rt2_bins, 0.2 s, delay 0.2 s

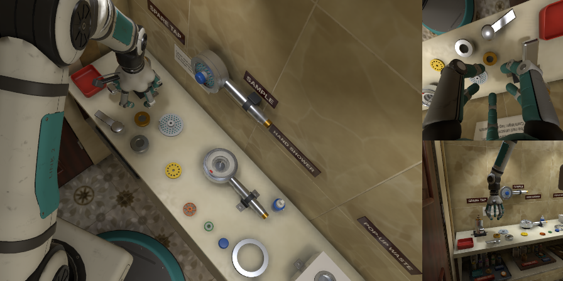R 576 129 150, 0 0 -100, 100 -9 0, 57, tips 0 -37 146, 35 -12 147, 22 29 146, -21 29 146, -35 -11 146. Camera 140 -204 1073, 39 8 -92, 41 -91 10

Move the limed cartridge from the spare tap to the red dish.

0 158 143 137 129 129 146 163 128 128 128 128 128 128 128 128 128 128 128 128 128 128 128
